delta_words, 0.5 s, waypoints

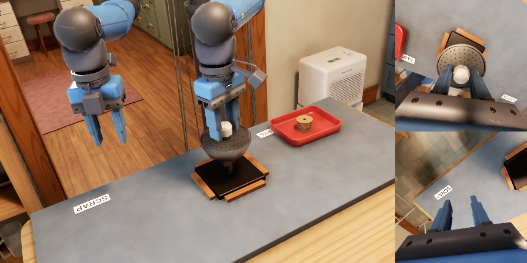R -229 386 629, 0 100 0, 100 0 3, 40. L 4 414 657, 0 100 0, -75 0 -66, 39. Base. Camera 561, -7 53 84, 99 13 0

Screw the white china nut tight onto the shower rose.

R right 0 tipaway 0 L right 1 up 21 cw 1 open 6 B500500500
